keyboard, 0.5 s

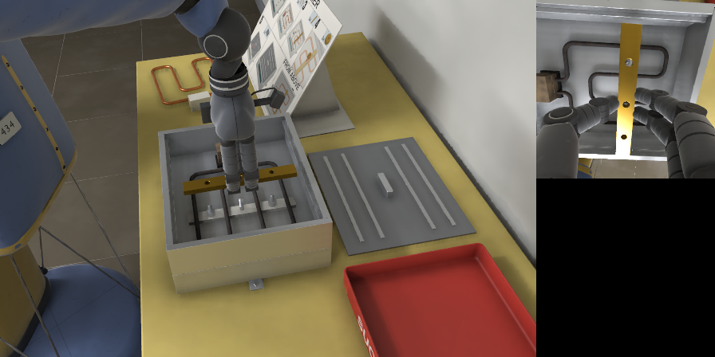R -80 617 729, 0 100 0, 18 0 -98, 18, tips 0 -20 175, 15 21 177, -15 21 178. Camera 1580, -3 65 76, 100 5 0

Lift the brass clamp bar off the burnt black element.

> d44 r14 s83 x15
